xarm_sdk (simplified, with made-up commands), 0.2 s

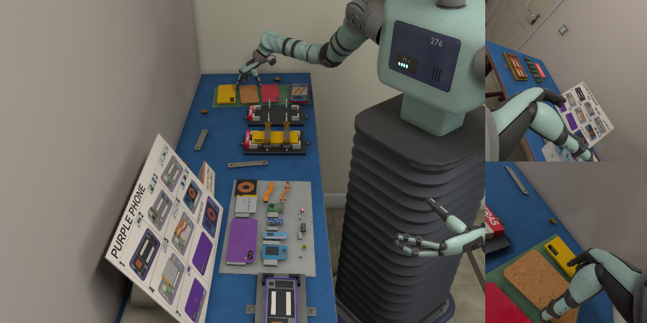R 92 -763 870, 0 0 -100, 87 -50 0, 57, tips 13 -8 104, 13 86 105, 5 37 63. L 417 291 1109, 17 -98 6, -94 -15 29, 81, tips 13 10 103, 18 -89 104, 3 -89 105. Base. Camera 984 622 1688, -42 -69 -59, -83 55 -5
right.set_servo_cartesian([91.5, -762.6, 870.4, -179.9, 0.0, 60.0])
right.set_gripper_position(604)
right.move_thumb(12.9, -8.3, 103.9)
right.move_index(12.8, 86.4, 104.7)
right.move_middle(5.5, 36.8, 62.6)
left.set_servo_cartesian([417.5, 290.8, 1108.8, 79.2, -72.8, 20.4])
left.set_gripper_position(850)
left.move_thumb(12.7, 10.2, 103.3)
left.move_index(17.8, -89.0, 104.3)
left.move_middle(3.4, -89.5, 105.3)
base.move(0.0, 0.0, 0.0)

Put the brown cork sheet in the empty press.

right.set_servo_cartesian([91.7, -762.9, 851.5, -179.9, 0.0, 60.0])
right.set_gripper_position(602)
right.move_thumb(12.8, -7.6, 104.1)
right.move_index(12.8, 87.4, 104.4)
right.move_middle(5.5, 36.8, 62.2)
left.set_servo_cartesian([417.5, 290.6, 1108.9, 79.1, -72.8, 20.4])
base.move(0.1, 0.1, 0.0)
